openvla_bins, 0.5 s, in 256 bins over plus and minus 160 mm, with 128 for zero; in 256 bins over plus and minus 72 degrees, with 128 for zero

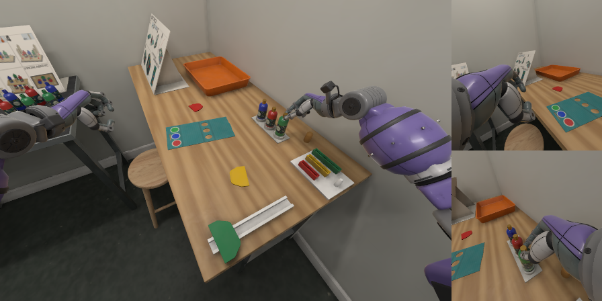R 216 -124 595, -63 36 69, 29 -71 64, 2, tips 15 35 124, 16 59 125, 6 44 68, -10 41 59. L -314 -94 479, 38 18 91, 23 93 -28, 15, tips 17 -26 106, 17 -68 108, 6 -44 75, -10 -41 66. Base. Head -11 48. Camera 1266, 0 -67 -74

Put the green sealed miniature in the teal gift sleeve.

64 117 101 129 131 131 0 128 128 128 128 128 128 128 128 125 128 129 126 128 128 128 128 128 128 41 128 128 128 128 128 128 128 128 128 128 128 128 128 128 128 128 128
